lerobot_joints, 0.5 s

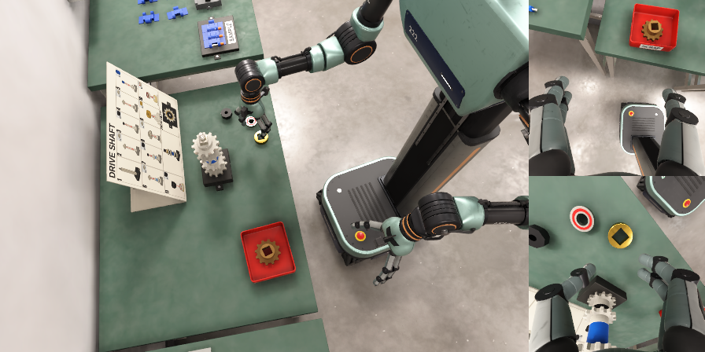R joints 8 4 87 9 -90 -126, 480 -241 97, 9 9 -99, -59 80 2, 60, tips 0 -39 145, 12 38 147, -12 38 147. L joints -39 24 138 9 -68 109, 330 280 203, 50 0 -87, 0 -100 0, 126, tips 0 75 145, 12 -74 147, -12 -74 147. Torso joints 858. Base. Camera 578 391 1155, -7 -39 -92, -94 32 -7
{"right_j1.pos": 7.6, "right_j2.pos": 3.9, "right_j3.pos": 87.1, "right_j4.pos": 9.3, "right_j5.pos": -89.5, "right_j6.pos": -126.3, "right_grip.pos": 47, "right_thumb_x.pos": 0.0, "right_thumb_y.pos": -38.9, "right_thumb_z.pos": 145.1, "right_index_x.pos": 11.5, "right_index_y.pos": 37.9, "right_index_z.pos": 146.6, "right_middle_x.pos": -11.5, "right_middle_y.pos": 38.0, "right_middle_z.pos": 146.9, "left_j1.pos": -39.3, "left_j2.pos": 23.7, "left_j3.pos": 138.2, "left_j4.pos": 8.9, "left_j5.pos": -67.6, "left_j6.pos": 108.8, "left_grip.pos": 100, "left_thumb_x.pos": 0.0, "left_thumb_y.pos": 75.1, "left_thumb_z.pos": 145.4, "left_index_x.pos": 11.5, "left_index_y.pos": -74.1, "left_index_z.pos": 146.5, "left_middle_x.pos": -11.5, "left_middle_y.pos": -74.1, "left_middle_z.pos": 146.5, "t1.pos": 857.6, "forward.pos": 0.0, "left.pos": 0.0, "turn_left.pos": 0.0}

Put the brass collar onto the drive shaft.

{"right_j1.pos": 7.4, "right_j2.pos": 1.0, "right_j3.pos": 82.1, "right_j4.pos": 1.1, "right_j5.pos": -89.3, "right_j6.pos": -128.8, "right_grip.pos": 47, "right_thumb_x.pos": 0.0, "right_thumb_y.pos": -38.8, "right_thumb_z.pos": 145.1, "right_index_x.pos": 11.5, "right_index_y.pos": 38.2, "right_index_z.pos": 146.6, "right_middle_x.pos": -11.5, "right_middle_y.pos": 37.9, "right_middle_z.pos": 147.0, "left_j1.pos": -39.2, "left_j2.pos": 23.8, "left_j3.pos": 138.2, "left_j4.pos": 9.0, "left_j5.pos": -67.6, "left_j6.pos": 108.9, "left_grip.pos": 100, "left_thumb_x.pos": 0.0, "left_thumb_y.pos": 75.2, "left_thumb_z.pos": 145.4, "left_index_x.pos": 11.5, "left_index_y.pos": -74.1, "left_index_z.pos": 146.5, "left_middle_x.pos": -11.5, "left_middle_y.pos": -74.1, "left_middle_z.pos": 146.5, "t1.pos": 857.6, "forward.pos": 0.0, "left.pos": 0.0, "turn_left.pos": 0.0}
